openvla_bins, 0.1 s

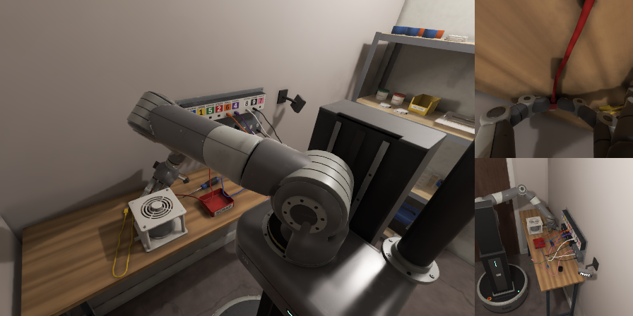R -378 157 1052, -54 72 43, -7 47 -88, 11, tips 0 -19 157, 30 125 156, 0 16 161, -30 125 157. Base. Camera 1562, 7 -83 -55

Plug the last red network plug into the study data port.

128 128 128 128 128 128 0 128 134 125 128 124 131 128 118 122 128 126 130 128 128 128
